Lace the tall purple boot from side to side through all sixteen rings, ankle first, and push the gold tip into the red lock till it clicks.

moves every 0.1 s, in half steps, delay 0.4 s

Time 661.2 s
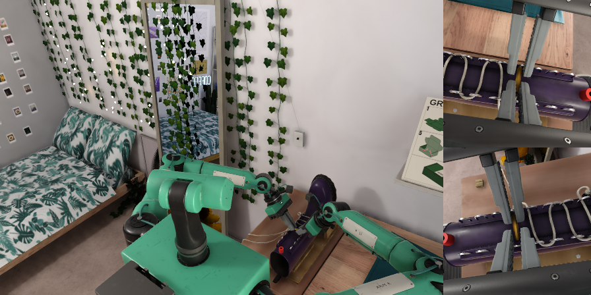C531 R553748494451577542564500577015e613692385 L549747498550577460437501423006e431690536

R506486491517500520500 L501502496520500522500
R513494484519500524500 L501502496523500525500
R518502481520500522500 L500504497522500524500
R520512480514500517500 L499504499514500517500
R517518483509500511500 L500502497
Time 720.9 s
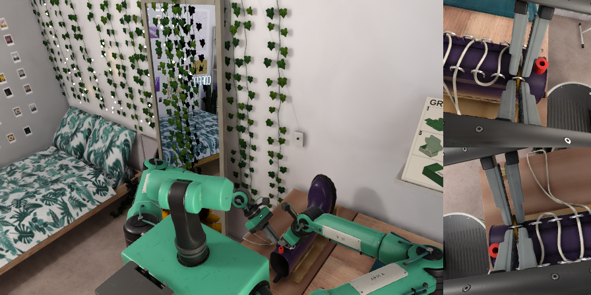C531 R534751483460585535564499576009e611686391 L530752487558567454437502423006e411694535

R500486497 L482502513
R499474496 L468500524501500501500
R500464494 L457494533504500501500
R504460490504500504500 L445480545510500501500
R507462484510500510500 L436460552518502501500
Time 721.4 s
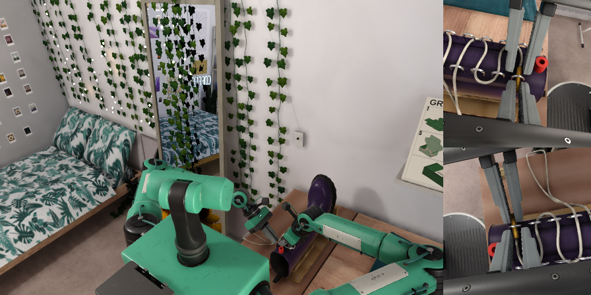C531 R534750483460585535565499576013e611686391 L529753488558567454437502423006e409694535

R510468479516500518500e518512445 L431442553524502504500
R511474474519500524500e519528429 L433432552527502504500e436450482
R512478473522498527500 L437430550528502505500
R512482473523498528500 L438428552528500505500
R512486476520500525500 L438430552526500505500
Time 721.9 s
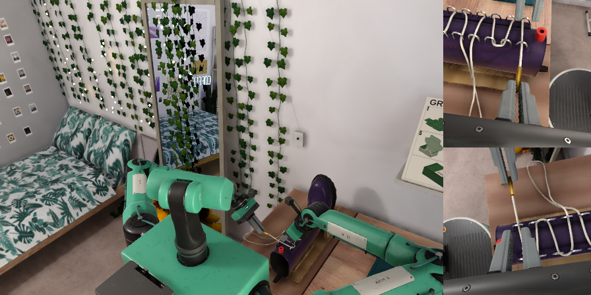C531 R536740479452577542565499576013e614685383 L512743502557574464436512424006e391689531

R508488480516500518500 L436428552524502504500
R504492487511500511500 L436430552523502503500
L436432552518502501500
L434432553516500501500
L431432553514500503500
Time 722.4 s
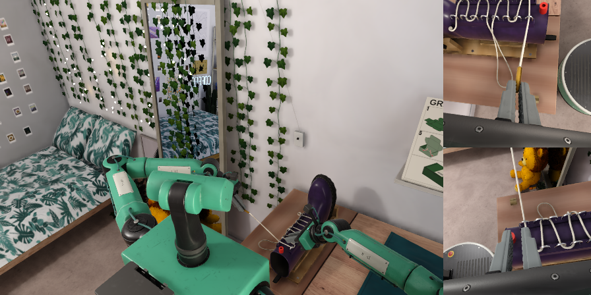C531 R539737474438558553564499577013e617696363 L496726514554582481435526429006e374680524

L433434552514502503500
L434434553513502501500
L434436553510500501500
L434436553510500501500
L433436552510502501500
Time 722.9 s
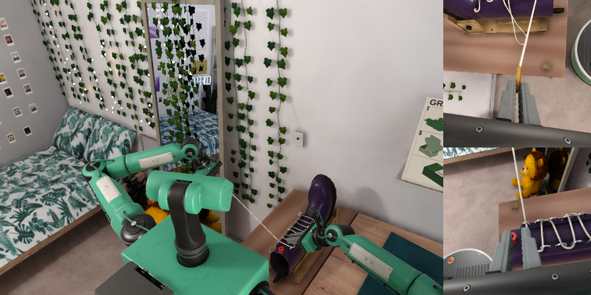C531 R539736473437556554564499576013e617697362 L478708529552585493434536434006e360679515

L431436553508502500500
L433436555507500501500
L433436555507500501500
L434436553506502500500
L433438552506502500500
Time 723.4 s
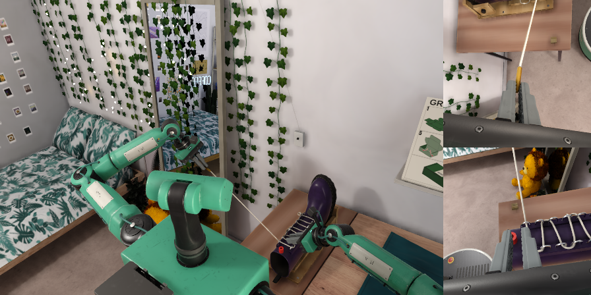C531 R539736473437556554564499576013e617697362 L458690545552585500433541439006e353680509

L431438553506500500500e504488501
L433438552506500500500e509482506
L433438552507502501500e513480510
L436438552
L438440549504500501500
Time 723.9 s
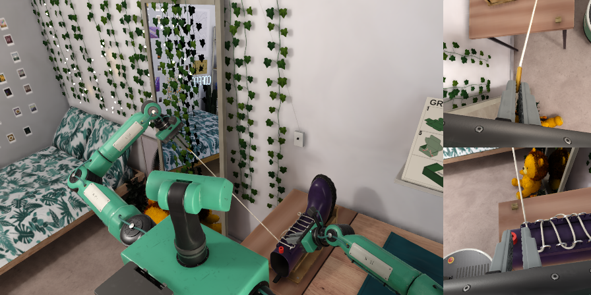C531 R539736473437556554564499576013e617697362 L441675559552585504432544441006e352679508

R500498497 L444446543506500500500
L454454536506500500500
L461462529504500501500
L469470523504500501500
L479478516
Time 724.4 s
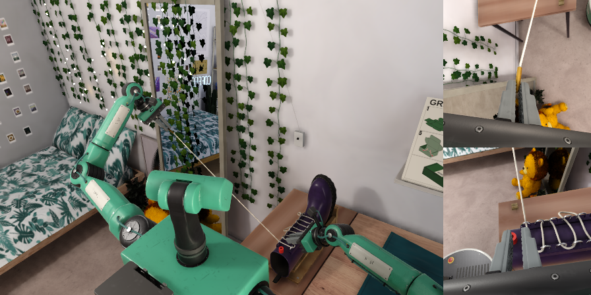C531 R539737473437556554564499576013e617697362 L424660572552585507431547444006e356674511

L487484507
L493490502
hold
hold
hold
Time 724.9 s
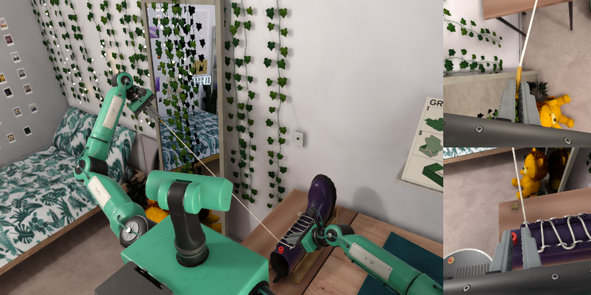C531 R539736473437556554564499576013e617697362 L416653579552585509431548446006e359670513

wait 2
L518502484497500500500
L539508468493498502500
L564512451487498504500
L581516440483496503500
L590520434480496503500e510496507
L588520432480496503500e514488508
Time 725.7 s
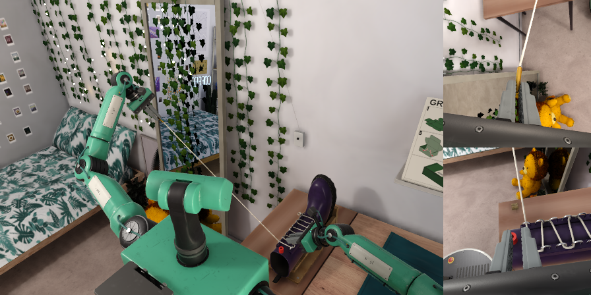C531 R539736473437556554564499576013e617697362 L419654577552585507431547445006e359671513

L588518432480496503500
L591518432480496503500
L591520432479496502500
L588522432480498500500
L585524432480498500500
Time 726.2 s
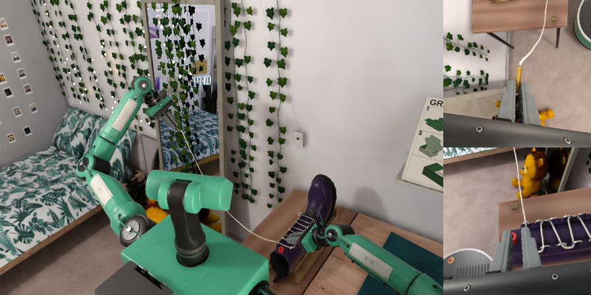C531 R539737473437556554564499576013e617698362 L440659562549587495432534435006e362670515

L584526434480496500500
L585530432480496500500e528494517
L583536432482498499500e527494515
L580540433482498496500e527500515
L576546434480498495500e528508517
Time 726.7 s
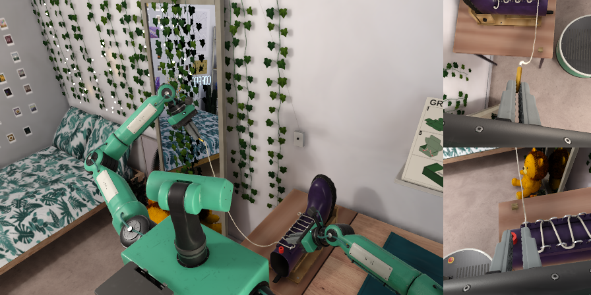C531 R539736473437556554564499577013e617698362 L464665545547586481434520428006e370668520

L573552434480498492500e524514515
L570556434480498489500e523516514
L564562434481500488500
L559568437481500488500
L554574438481500485500
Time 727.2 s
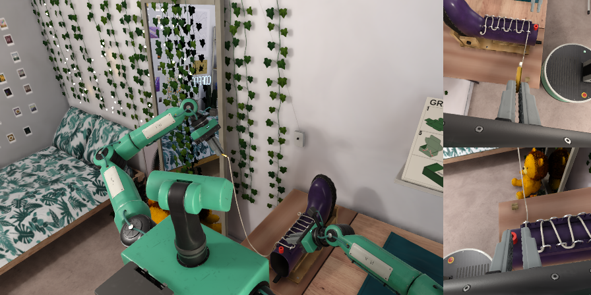C531 R539736473437556554564499576013e617697362 L486677527550580466435508424006e377669524

L549578441481500482500
L543580444483500480500
R499498499500500500503 L540584444484500479500e510540507
R494498500 L539584446486500480500e514540508
R492496503501500501500 L539584446486500480500e520550508
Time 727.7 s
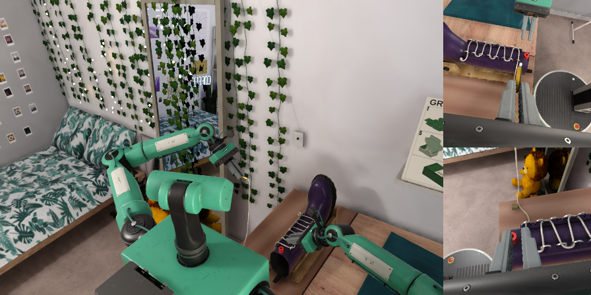C531 R539736473437556554564499576013e617697362 L503695511558567453436502423006e380677527

R486494506504500504500 L539584446486500480500e527560510
R482494510504500504500 L539582446486500483500e535562509
R480496512503500506500 L543582444487500485500e545562511
R480496512503500506500 L546574447490500487500e552562509
R480498512503500503500 L543558456494500492500
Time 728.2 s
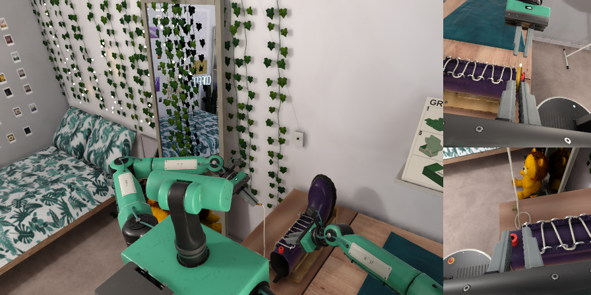C531 R538736474437555554564499576016e617697363 L515718497568548445436502423006e385689529

R480498512503500503500 L535536467
R482502510 L518518481
R483508509
R486508509
R489504506
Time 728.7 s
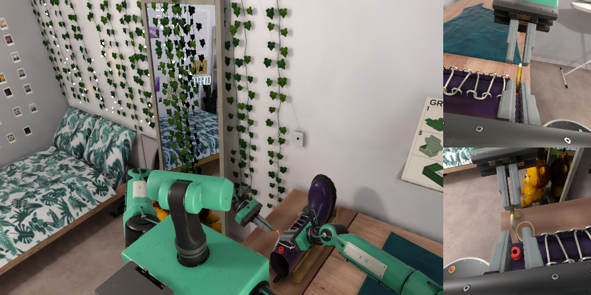C531 R533735478434551556564499577016e616700368 L526738484572535440436502423006e397703531

hold
R499500499
hold
hold
hold
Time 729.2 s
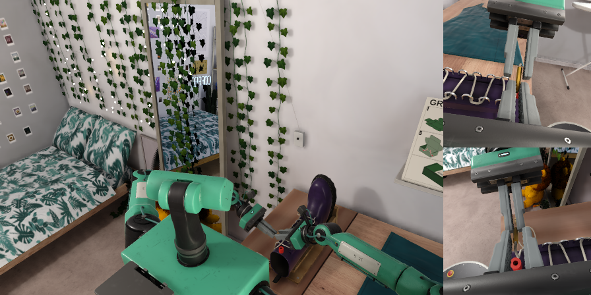C531 R530737480434550556564500577016e615700371 L528739483573535441436502423006e398704532

hold
R499498499500500500484
hold
hold
hold
L499498496500500500510
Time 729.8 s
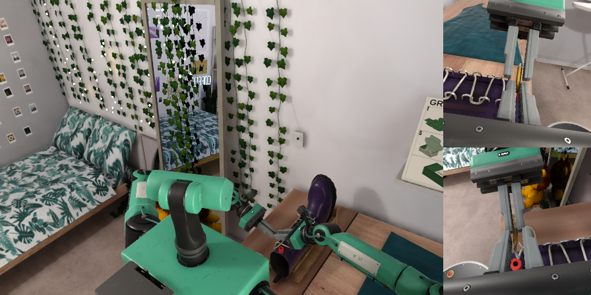C531 R530737480434550556564500577007e615701372 L528739483573535441436502423006e398704532

L499498496500500500507
hold
hold
L497500500
L486502506499500499500
R500498497500500497500 L475506512496500496500
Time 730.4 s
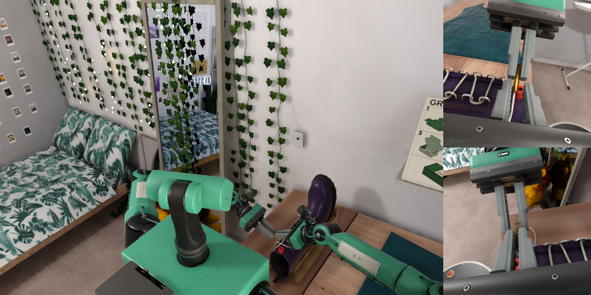C531 R530737480434550556564500577006e615700372 L528739483573535441437502423013e398704532

R500502494490500487500 L469508515496500493500
R501504490481500476500 L470510513496500493500
R503504491476500471500e498430545 L478508512494500494500
R504504490476500471500e494428547 L483504509496500496500
R504504490476500471500e489438548
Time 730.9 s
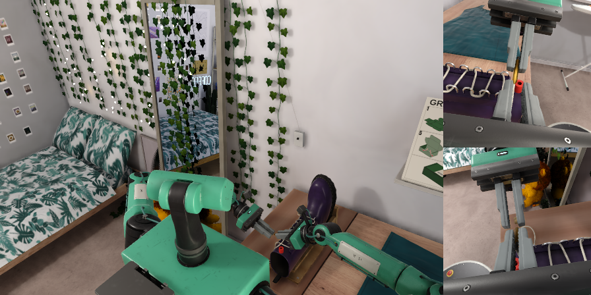C531 R530738480436554554564499577006e615698373 L524740485574532440437502423013e392707529

R504504490476500471500 L497498497
R504506490476500471500
R504504490474500469500
R503504489474502469500
R501504490476502471500 L499498499
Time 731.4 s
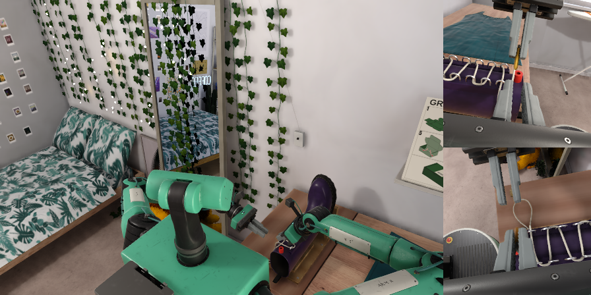C531 R531739478454580539564499577006e613681385 L520742487575528440437502423013e388710527

R501504490476500471500
R503504491476500471500
R503504491476500471500
R503502491477500472500e455462557
R501502490481500476500
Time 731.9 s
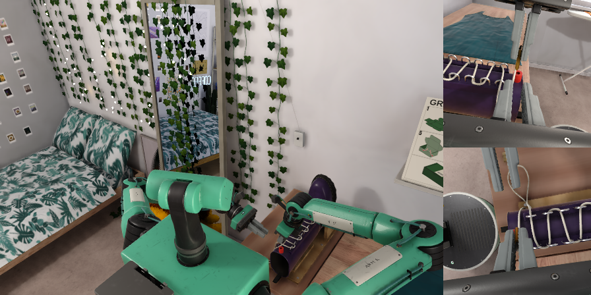C531 R532741476481597516565499576006e606668400 L520742487575528440437502423013e387710527

R501502493486500483500
hold
hold
R501498496
hold
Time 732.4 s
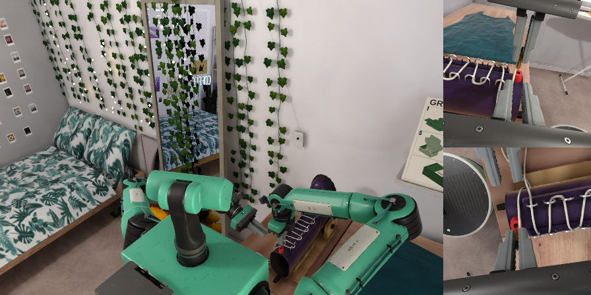C531 R532742474502600500565499576006e596660413 L520742487575528439437502423013e387710527

hold
R499504499503500500500
R497510500504498504500
R499510499
R500510497501500501500
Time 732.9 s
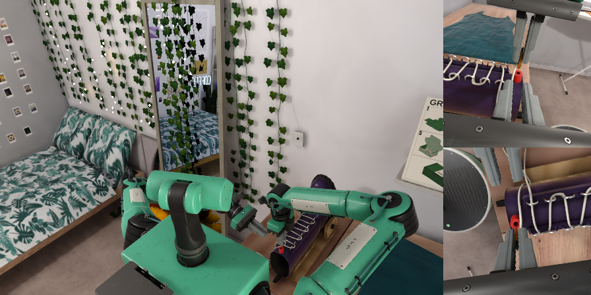C531 R533742474502600499565500576006e595660414 L520742487575528440437502423013e387710527

R500512497
R500514497
R501512499
R501512499
R501512499
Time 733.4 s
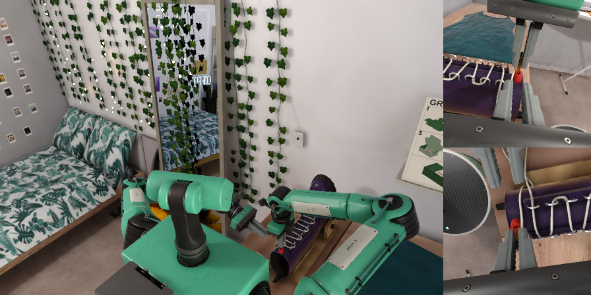C531 R532746474500600501564499577006e596662414 L520742487575528440437502423013e387710527

R501514499
R501518499
R501522499
hold
hold
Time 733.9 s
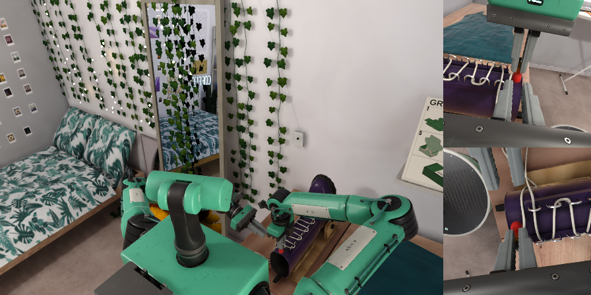C531 R532748475501600501564499577006e596663414 L520742487575528440437502423013e387710527

hold
R503506497
R500500497
R500496497
R500494497
R500492497
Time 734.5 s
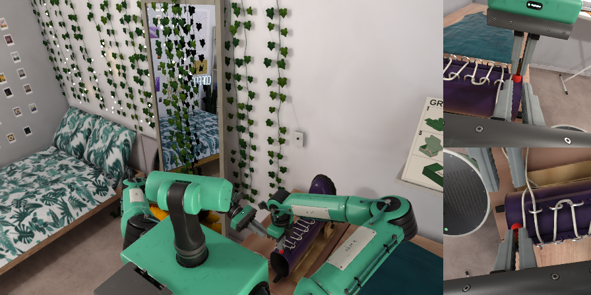C531 R532749475500600501564499577006e596664414 L520742487575528440437502423013e388710527

hold
hold
R500492497500500500514
hold
hold
hold
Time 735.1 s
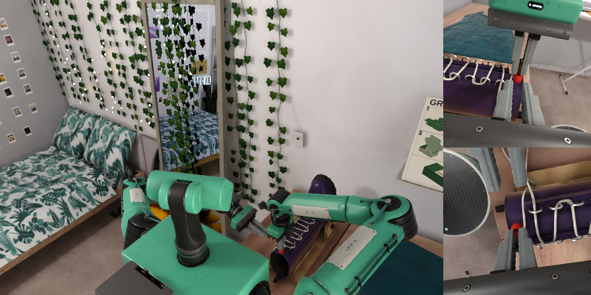C531 R532749475500600501564499577006e596664414 L520742487575528440437502423013e387710527

R500494497 L500496500
R500480497 L494488503
R500462497 L487478507
R503448494 L480470512
R508440489e505466477 L478464514
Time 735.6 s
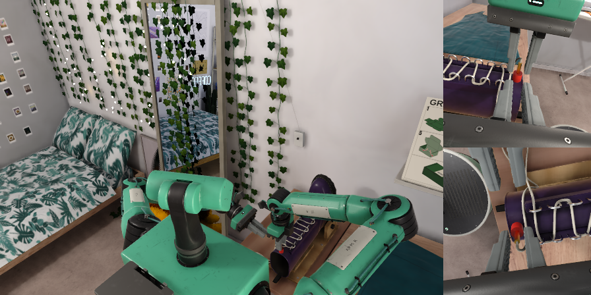C531 R532747475500600500564499577020e596663414 L520742487575528439437502423013e387710527

R518442481 L478464514
R527448473 L479464516
R535454467 L479464516
R534462468 L482468513
R525472474 L486474509
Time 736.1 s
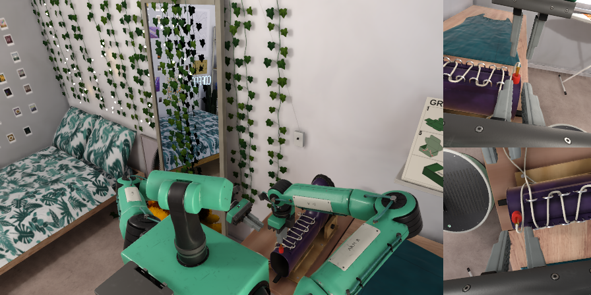C531 R534734473501600501564499577020e597656409 L515734491575528440437502423013e382705526

R515482484 L490482504
R507492493 L496492501
hold
hold
hold
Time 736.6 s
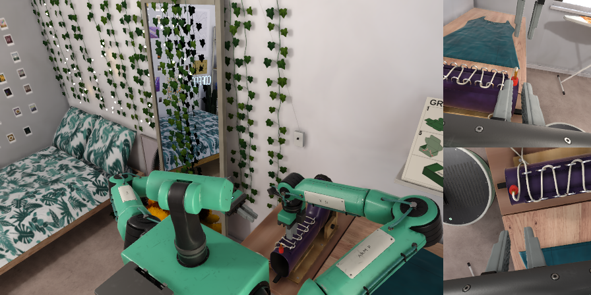C531 R541725466500600501564499577020e602652399 L510727495575528440437502423013e377702524

hold
hold
hold
hold
hold
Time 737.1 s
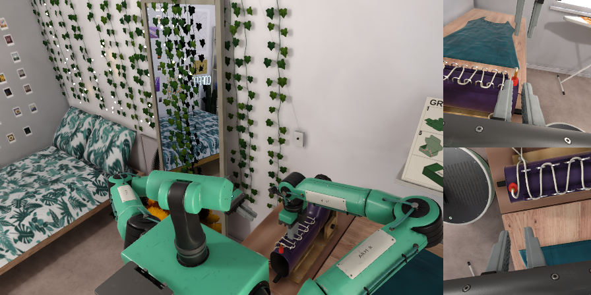C531 R541725466500600501564499577020e602652399 L510727495575528439437502423013e376702524

hold
hold
hold
hold
hold
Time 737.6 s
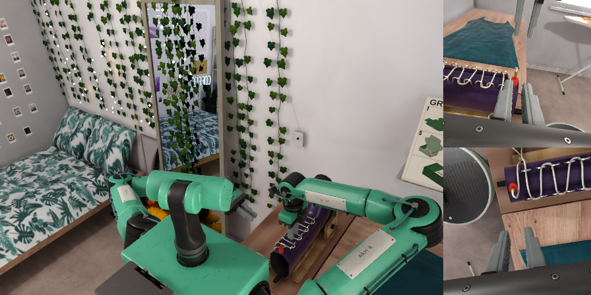C531 R541725466500600501564499577020e602652399 L510727495575528439437502423013e377702524

done
